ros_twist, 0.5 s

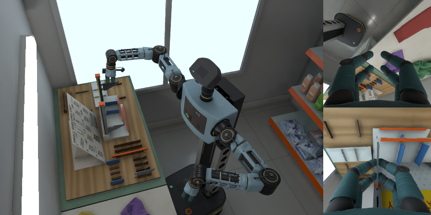R 354 -617 266, 15 -3 -99, 29 96 2, 0, tips 18 -5 131, 19 7 131, -19 7 130, -19 -6 131. L 357 311 251, 7 -11 -99, 87 49 0, 15, tips 19 15 131, 19 -16 131, -19 -15 131, -19 16 131. Base. Camera 853 808 1611, -37 -58 -73, -85 52 2

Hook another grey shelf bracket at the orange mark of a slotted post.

right_twist: {linear: {x: 0.015, y: -0.003, z: -0.006}, angular: {x: 0.00, y: 0.00, z: 0.00}}
right_gripper: {position: 0.000}
right_thumb: {thumb_x: 0.000, thumb_y: 0.000, thumb_z: 0.000}
right_index: {index_x: 0.000, index_y: 0.000, index_z: 0.000}
right_middle: {middle_x: 0.000, middle_y: 0.000, middle_z: 0.000}
right_ring: {ring_x: 0.000, ring_y: 0.000, ring_z: 0.000}
left_twist: {linear: {x: 0.000, y: 0.000, z: 0.000}, angular: {x: 0.00, y: 0.00, z: 0.00}}
left_gripper: {position: 0.015}
left_thumb: {thumb_x: 0.000, thumb_y: 0.000, thumb_z: 0.000}
left_index: {index_x: 0.000, index_y: 0.000, index_z: 0.000}
left_middle: {middle_x: 0.000, middle_y: 0.000, middle_z: 0.000}
left_ring: {ring_x: 0.000, ring_y: 0.000, ring_z: 0.000}
cmd_vel: {linear: {x: 0.000, y: 0.000}, angular: {z: 0.000}}
